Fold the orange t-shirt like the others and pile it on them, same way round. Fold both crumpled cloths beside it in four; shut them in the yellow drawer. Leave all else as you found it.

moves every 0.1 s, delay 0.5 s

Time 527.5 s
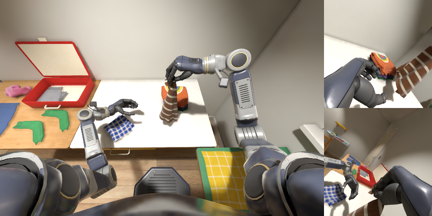C555 R505577339442581510421441514000t512543624i521547624m502549626r488547622l472549610e585607289 L457630339594530486486500401047t515484624i521422625m504422626r488422622l472420609e437633253 E500554

hold
hold
hold
hold
hold
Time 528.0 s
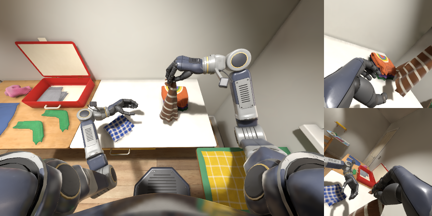C555 R505577339442581510421441514000t512543624i521547624m502549626r488547622l472549610e585607289 L457630339594530486486500401047t515484624i521422625m504422626r488422622l472420609e437633253 E500554

hold
hold
hold
hold
hold
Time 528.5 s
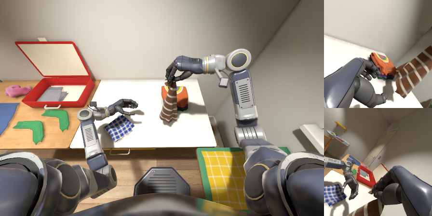C555 R505577339442581510421441514000t512543624i521547624m502549626r488547622l472549610e585607289 L457630339594530486486500401047t515484624i521422625m504422626r488422622l472420609e437633253 E500554

R499499498501494499500
R499499498501489497500
R499499498500487497500
R498499498500487497500
R498499498500487497500
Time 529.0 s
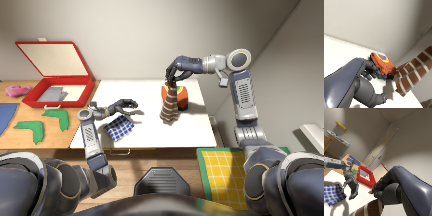C555 R505577339442581510421441514000t512543624i521547624m502549626r488547622l472549610e585607289 L457630339594530486486500401047t515484624i521422625m504422626r488422622l472420609e437633253 E500554

R498499497500487498500
R498499497501487498500t508536480
R497500497501487497500
R497500497500487497500
R497499497500487497500
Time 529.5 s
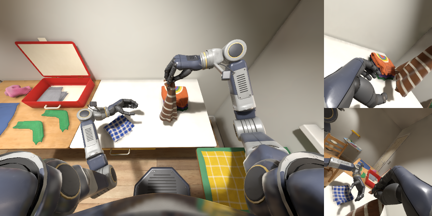C555 R505577338444583500417444499000t512543624i521546624m501550626r488547622l472549610e584602295 L457630339594530486486500401047t515484624i521422625m504422626r488422622l472420609e437633253 E500554

R497499497501487497500
R497499497501487497500
R497499497501486497500e490483512
R496499496502486497500
R496500496502486497500e491481511
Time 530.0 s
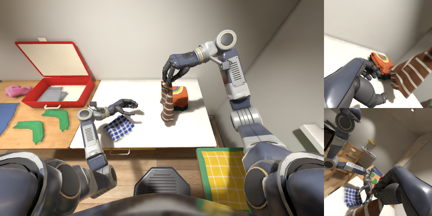C555 R503577337451586486417449476000t512543624i521546624m501550627r488547622l472549610e580595302 L457630339594530486486500401047t515484624i521422625m504422626r488422622l472420609e437633253 E500554

R496500496502485497500e493477511
R496499496503485497500e493476510
R496500495503485497500e492477509
R496500495502486497500e491477508
R495500495502486497500e488477508
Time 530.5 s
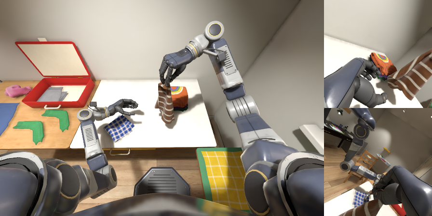C555 R502577335460589477424454454000t512543624i521546624m501550627r488547622l472549610e574587308 L457630339594530486486500401047t515484624i521422625m504422626r488422622l472420609e437633253 E500554

R495500494503485497500e490472507
R496500495503486498500e493467506
R498500497501492499500e497475503
R500500498
R501500499500500500500
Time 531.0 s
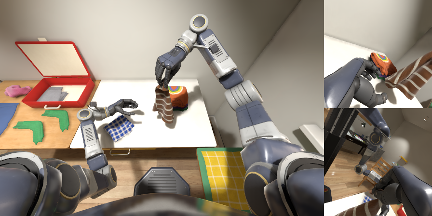C555 R500577333472592472436460435000t511544624i521545624m501550627r488547622l472549610e570575314 L457630339594530486486500401047t515484624i521422625m504422626r488422622l472420609e437633253 E500554

L501499499
hold
R500499498
hold
hold
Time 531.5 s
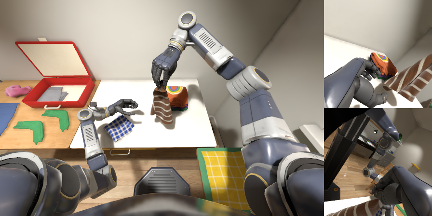C555 R499578332480593470448464423000t511544624i521545624m501551627r488547622l472549610e568563316 L457630339594530486486500401047t515484624i521422625m504422626r488422622l472420609e437633253 E500554

hold
hold
hold
hold
hold
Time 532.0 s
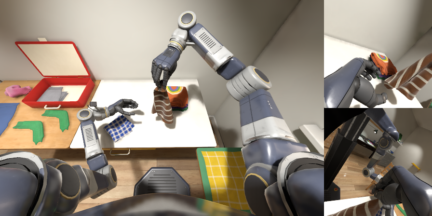C555 R499578332480593470447464423000t511544624i521545624m501551627r488547622l472549610e567563316 L457630339594530486486500401047t515484624i521422625m504422626r488422622l472420609e437633253 E500554

hold
hold
hold
hold
hold
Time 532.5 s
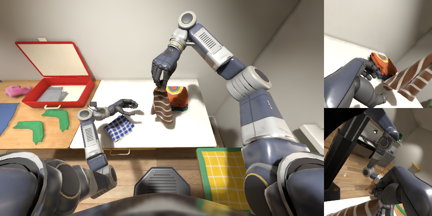C555 R499578332480593470447464423000t511544624i521545624m501551627r488547622l472549610e567563316 L457630339594530486486500401047t515484624i521422625m504422626r488422622l472420609e437633253 E500554

hold
hold
hold
hold
hold
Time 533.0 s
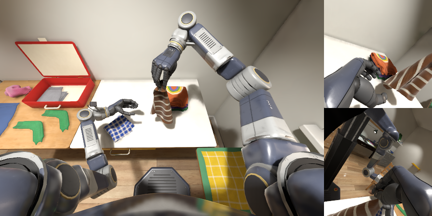C555 R499578332480593470447464423000t511544624i521545624m501551627r488547622l472549610e567563316 L457630339594530486486500401047t515484624i521422625m504422626r488422622l472420609e437633253 E500554

hold
hold
L507502492500499499500t500495500i500505500m500505500r500505500l500504500
L514504484500499498500
L517504482500499497500t500495500m500505500r500505500l500504500
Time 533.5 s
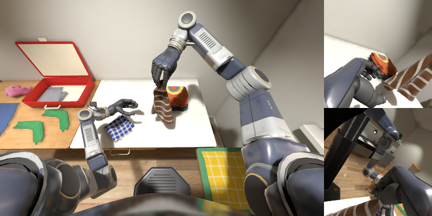C555 R499578332480593470447464423000t511544624i521545624m501551627r488547622l472549610e567563316 L457630339594530486486500401047t515484624i521422625m504422626r488422622l472420609e437633253 E500554

L516504483500499496500t500497500i500501500m500501500r500503500l500503500
L516504485500499496500t501488498i500505499m500503499
L516504487500499497500t500498500i500501500m500502500
L516504489499499497500t500492498i500505499m500504499
L515504491499499497500t499505501i500499501m500499500
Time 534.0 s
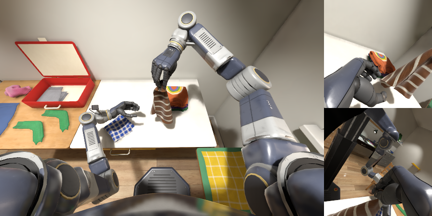C555 R499578332480593470447464423000t511544624i521545624m501551627r488547622l472549610e567563316 L461631335595528487487500401039t515480624i521427625m504426626r488426622l472424609e440634249 E500554

L516504493500499498500m500499500
L517504494
L518504494
L518504495
L517503496
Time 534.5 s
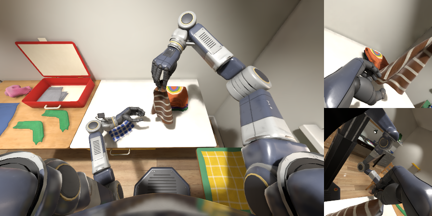C555 R499578332480593470447464423000t511544624i521545624m501551627r488547622l472549610e567563316 L469633328597522489489500401027t515473623i521431625m504430625r488428622l472426609e447634239 E500554

L515503496
L511502496
L507501497
L504501499
L501500501
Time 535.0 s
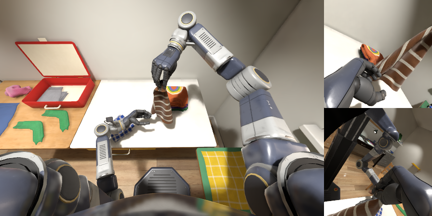C555 R499578332480593470447464423000t511544624i521545624m501551627r488547622l472549610e567563316 L479636326597521490490500401034t515478624i521429626m504429625r488428622l472426609e450633232 E500554

L500499502
L501499503
L501500504
L501500505
L501499507
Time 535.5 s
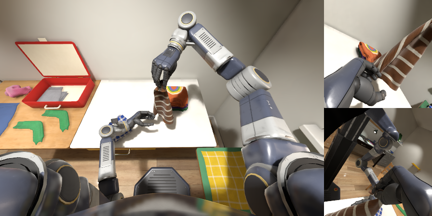C555 R499578332480593470447464423000t511544624i521545624m501551627r488547622l472549610e567563316 L483637325597521490490500401034t515478624i521429626m504429625r488428622l472426609e451633230 E500554

L501499508
L501500508
L501499508
L501499505
hold
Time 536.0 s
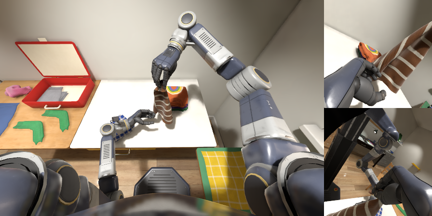C555 R499578332480593470447464423000t511544624i521545624m501551627r488547622l472549610e567563316 L484637327597521490489500401034t515478624i521429626m504429625r488428622l472426609e450633232 E500554

hold
hold
hold
hold
hold
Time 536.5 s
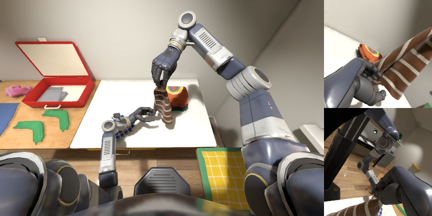C555 R499578332480593470447464423000t511544624i521545624m501551627r488547622l472549610e567563316 L484637332597521490490500401034t515478624i521429626m504429625r488428622l472426609e448634235 E500554

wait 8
L501501503500503499500t500497500i500503500m500502500r500502500l500502500
L502502507500506498500t501496500m500501500r500506500l500507500
L503502507499507497500t501489498i500506499m500502500r500506500
L503501505499507498500t500498500i500502500
L503500503500506499500t500502500i500499500m500502500r500498500l500498500
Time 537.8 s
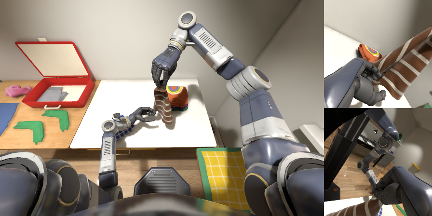C555 R499578332480593470447464423000t511544624i521545624m501551627r488547622l472549610e567563316 L484637332597521490490500401034t515478624i521429626m504429625r488428622l472426609e448634235 E500554

L505499502500506500500i500498500r500497500
L507499501500506500500
L508500501500506500500
L509500500501506500500
L508499500501506500500
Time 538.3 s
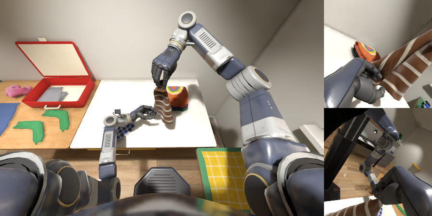C555 R499578332480593470447464423000t511544624i521545624m501551627r488547622l472549610e567563316 L485637335596517479479500402024t515471624i521433625m504431625r488434622l472432609e444634243 E500554

L508499499
L508499498
L508500497
L507499497
L507499497
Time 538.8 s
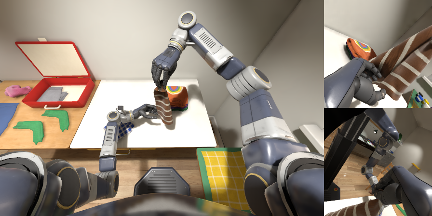C555 R499578332480593470447464423000t511544624i521545624m501551627r488547622l472549610e567563316 L489638335593517468467501405028t515475624i521432625m504432625r488431622l472429609e440634249 E500554

L507500497
L504500497
hold
hold
hold
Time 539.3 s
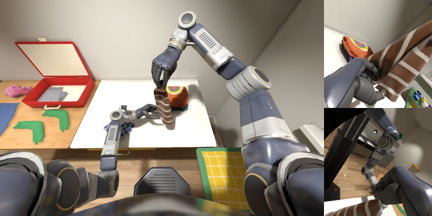C555 R499578332480593470447464423000t511544624i521545624m501551627r488547622l472549610e567563316 L493637334593517466466501406028t515475624i521432625m504432625r488431622l472429609e440634250 E500554

hold
hold
hold
L501499498t500496500i500503500m500504500r500504500l500504500
L501499497i500504500r500505500l500505500
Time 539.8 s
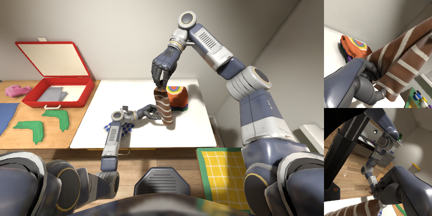C555 R499578332480593470447464423000t511544624i521545624m501551627r488547622l472549610e567563316 L495637334593517466466501406028t515475624i521432625m504432625r488431622l472429609e441634249 E500554

L500500496t500496500i500504500m500505500r500505500l500505500
L500499496t500496500i500504500m500505500r500505500l500506500
L500499496i500504500m500505500r500505500l500506500
L500499496t500497500i500504500m500505500r500505500l500506500
L500499496t500497500i500504500m500505500r500505500l500506500
L501499497t500497500i500504500m500505500r500505500l500506500
L501500498t500496500i500505500m500505500r500505500l500506500
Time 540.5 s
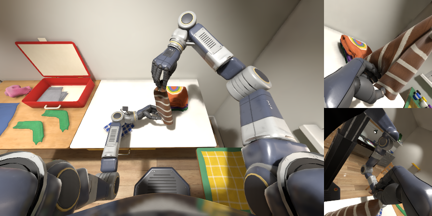C555 R499578332480593470447464423000t511544624i521545624m501551627r488547622l472549610e567563316 L495638333593517466466500406020t515471624i521436625m504436625r488436622l472434609e441634248 E500554

Lt500496500i500505500m500505500r500505500l500506500
Lt500496500i500505500m500505500r500505500l501506500
Lt500496500i500505500m500505500r500505500
Lt500496500i500505500m500505500r500505500
Lt500496500i500505499m500504500r500504500
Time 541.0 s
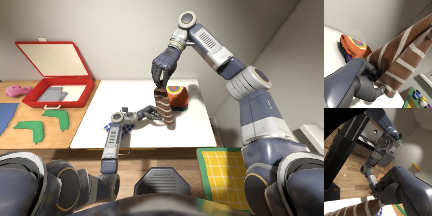C555 R499578332480593470447464423000t511544624i521545624m501551627r488547622l472549610e567563316 L495637332593517467466500406008t515466624i521442625m504444625r488444622l472444610e442634247 E500554

Lt500495500i500506499
L500499499t500494500
Lt500493499
Lt501483494i498509497m500506497
Lt503469486i497517493m501510495
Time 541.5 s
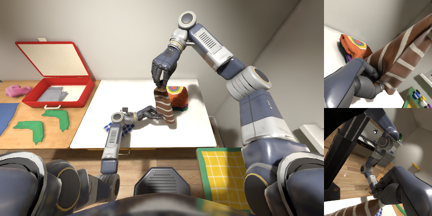C555 R499578332480593470447464423000t511544624i521545624m501551627r488547622l472549610e567563316 L495637331593517466466500406000t515462625i521448626m504451626r488451622l473451610e442634247 E500554

Lt505459477i497522489m501513493
hold
hold
Lt505461478i497522489
hold
hold
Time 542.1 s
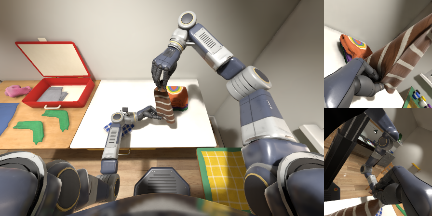C555 R499578332480593470447464423000t511544624i521545624m501551627r488547622l472549610e567563316 L495637331593517466466500406000t515460625i522450625m504452626r488453622l473451610e442634247 E500554

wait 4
R502500499500502500500 L492497495501499504500
R503501500500505500500 L484494491503497507500
R504502500500506501500 L482492490504496508500
R504502500499506501500 L483492491505496508500
R505503501499506501500 L483492494505496508500
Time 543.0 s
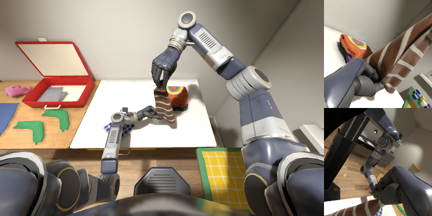C555 R499578332480593470447464423000t511544624i521545624m501551627r488547622l472549610e567563316 L495637331593517466466501406000t515459625i522450626m506452626r488453622l473451610e442634247 E500554

R505503501500506500500 L483492497504496508500
R505503501500507500500 L483492500504496509500
R505503501499507501500 L484491501505497509500
R506503501499507501500 L484491502506497509500
R507503501500507501500 L484491502506497509500
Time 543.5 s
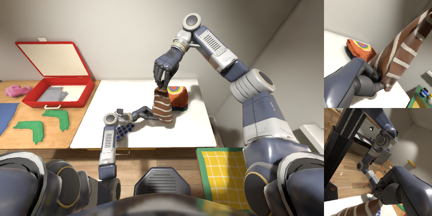C555 R500579332477593471442463428000t511544624i521545624m501551627r488547622l472549610e571565315 L488635328592530473471502404000t515459625i522450626m506452626r488453622l473451610e444634242 E500554

R507504501500508501500 L485491503506497509500
R507504501499508501500 L486491503506496509500
R506504502499507501500e511504494 L486490503505496509500
R506504502499507501500e512503493 L487489503505496510500
R506504501499508501500 L488488503506497510500
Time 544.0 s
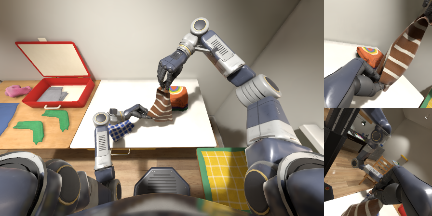C555 R503581334472592473433461436000t511543624i521546624m501550627r488547622l472549610e578568312 L478631329587547483477507403000t515459625i522450626m506452626r488453622l473451610e445634241 E500554

R506505501500508500500 L489488502506498510500
R506505501500507500500 L490487502506498510500
R506505501500507501500 L490485503506498510500
R506505502500508501500 L491485503506498510500
R506505502500508500500i497481490 L492485503506498510500
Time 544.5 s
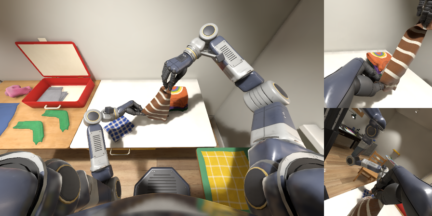C555 R506583335467591476426459447000t512543624i521546624m501550627r488547622l472549610e585571308 L470627332578563495483513402000t515459625i522450626m506453626r488453622l473451610e444634243 E500554

R506505501500507500500 L493484503506498510500
R506505501500507501500 L494484503506497510500
R506506501500508501500 L496484503507498510500
R506506501500508501500 L497484503508499510500
R505505501500507500500e509504491 L497484503507499510500e491498510
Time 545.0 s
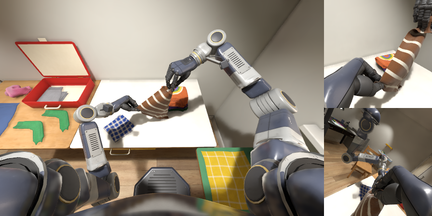C555 R509586337463591481419458458000t512544624i521547624m501550627r488547622l472549610e591575304 L464620334564576506483521404000t516459625i522450626m506453626r488453622l473451610e441634247 E500554

R505505501500507500500e509503491 L497483503507498509500e490498511
R505505501500508501500e509505490 L498482503508498509500
R504506501500508501500 L500482502508499509500
R504505500500507500500 L501481501508498509500
R504505500500507500500 L501480501509497509500
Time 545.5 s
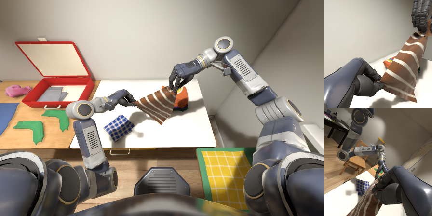C555 R512589338459590486415457470000t512544624i521547624m501550627r488547622l472549610e596580298 L460612337548586518482530406000t516458625i522449626m506453626r488453622l473451610e438633252 E500554

R504505500500507500500 L502478500509498508500
R504504500500507500500 L503479500509498508500
L501486500
hold
hold
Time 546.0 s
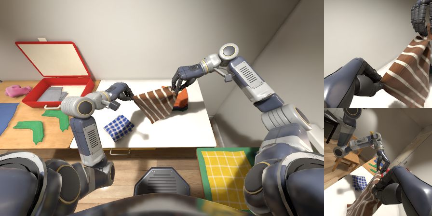C555 R515593340457590492412456483000t512544624i521547625m501550626r488547622l472549610e601582293 L459603339532589532479539410000t516458625i522449626m506453626r488453622l473451610e434632258 E500554

hold
hold
hold
L499500498
hold
